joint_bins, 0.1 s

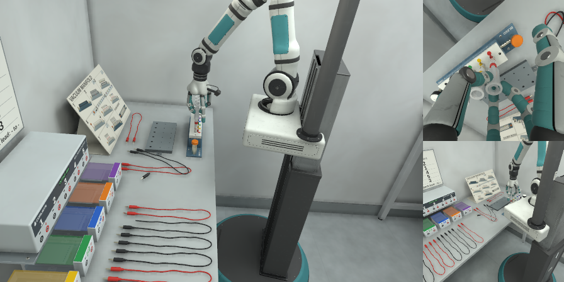R joints 13 7 139 1 34 -26, 397 -76 194, 1 1 -100, 98 20 1, 16, tips 0 -15 146, 89 -29 145, 9 14 146, -9 13 146, -90 -29 145. Torso joints 745. Base. Camera 143 1178 843, 12 -84 -53, -98 -19 9

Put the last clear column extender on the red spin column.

128 131 128 128 125 128 2 128 128 128 128 128 128 128 128 128 128 128 128 128 128 128 128 128 128 128
